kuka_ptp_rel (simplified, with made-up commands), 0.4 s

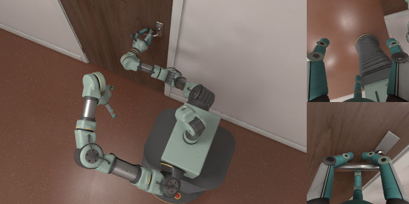R joints 30 26 -14 85 67 135 -66, 479 -572 988, -11 -99 -3, -99 11 -5, 25, tips 0 -21 147, 17 10 146, -17 10 146. L joints 123 10 -93 83 -99 119 -56, 453 -8 1211, 0 0 -100, 0 -100 0, 142, tips 0 82 147, 71 -41 147, -71 -41 147. Torso joints 381. Camera 66 294 2475, 13 -30 -95, -92 -40 0

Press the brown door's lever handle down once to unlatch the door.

R: PTP_REL {A1 -2.12, A2 -0.97, A3 1.45, A4 0.23, A5 -1.09, A6 -2.14, A7 -8.14}
R: GRIP(22.5)
R: SET_thumb({thumb_x 0.0, thumb_y 1.4, thumb_z -0.2})
L: PTP_REL {A1 0.04, A2 0.02, A3 0.07, A4 0.14, A5 0.02, A6 -0.01, A7 0.13}
